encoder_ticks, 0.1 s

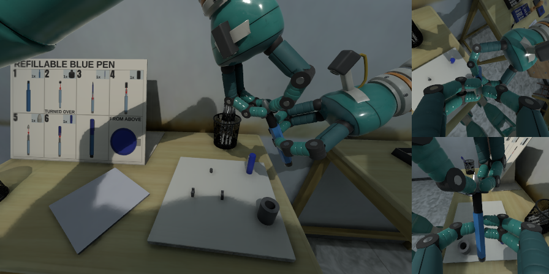R joints 102 66 -123 107 20 28 141, 424 -83 158, 2 85 -52, 100 -2 1, 9, tips 0 -15 130, 12 11 129, -12 11 130. L joints 70 28 -44 104 75 -86 130, 420 -68 211, 0 -49 -87, -60 -70 39, 0, tips 0 10 129, 12 -7 130, -12 -7 131. Torso joints 473. Base. Head 6 32. Camera 197 9 297, 85 9 -52, 10 -99 0
3211,2799,645,3268,2275,2369,3650,9,0,-15,130,12,11,129,-12,11,130,2844,2371,1551,3229,2901,1068,3527,0,0,10,129,12,-7,130,-12,-7,131,473,0,0,2048,2114,2407

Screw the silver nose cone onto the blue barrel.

3212,2799,645,3268,2275,2369,3651,0,0,-6,125,12,4,126,-12,5,127,2860,2395,1524,3237,2921,1096,3199,0,0,6,127,12,-4,129,-12,-3,129,473,0,0,2048,2114,2407
